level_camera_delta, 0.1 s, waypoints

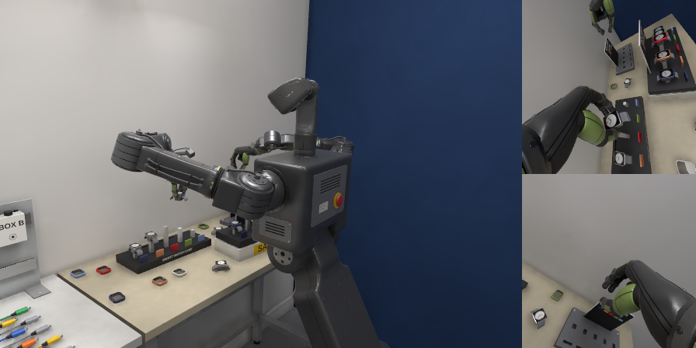R -92 370 1649, -30 93 22, -74 -37 56, 16, tips 15 31 125, 24 62 125, 6 62 125, -10 40 66, -22 39 59. L -287 401 1359, 1 100 2, -23 2 -97, 28, tips 15 -23 124, 24 -66 126, 7 -67 125, -10 -42 56, -22 -42 51. Base. Camera 657, 1 23 97, 100 -3 0

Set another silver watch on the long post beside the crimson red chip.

R500500500500500500501t500500500i501500500m500500500r500500500l500500500 L460520520501522500485t501488497i499508498m500504499r500500500l501501501 B500501500
